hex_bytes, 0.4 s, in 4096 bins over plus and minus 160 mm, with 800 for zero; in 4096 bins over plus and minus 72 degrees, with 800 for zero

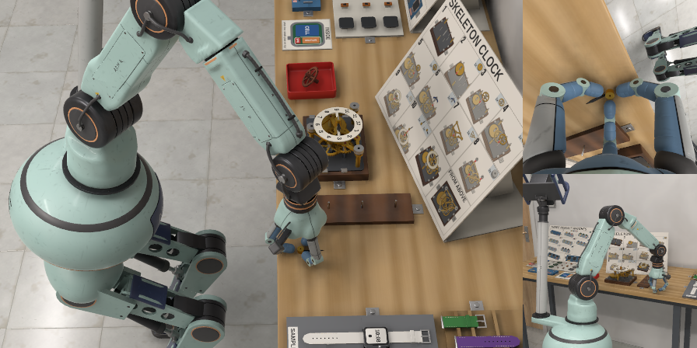R 24 1314 968, 0 100 1, -50 0 87, 22, tips 0 -19 133, 16 9 133, -16 9 133. Base. Camera 1315, -3 75 66, 100 4 0

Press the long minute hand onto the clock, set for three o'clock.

800800800800800800F208008668007AD7CA80284D7C8802800800800
